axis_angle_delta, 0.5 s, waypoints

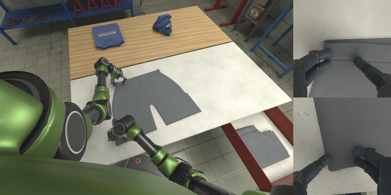R 208 247 824, 0 0 -100, 59 -80 0, 42, tips 0 -30 146, 12 29 147, -12 29 147. L 592 436 827, 0 0 -100, 58 -81 0, 41, tips 0 30 146, 12 -28 147, -12 -28 147. Base. Head 20 60. Camera 96 26 1664, 47 17 -87, 34 -94 0

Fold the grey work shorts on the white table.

right position: 0.0 0.0 -0.7; gripper: 4.2; thumb: 0.0 0.0 0.0; index: 0.0 0.0 0.0; middle: 0.0 0.0 0.0
left position: 0.0 0.0 -0.7; gripper: 4.2; thumb: 0.0 0.0 0.0; index: 0.0 0.0 0.0; middle: 0.0 0.0 0.0
base: 0.0 0.0 0.0
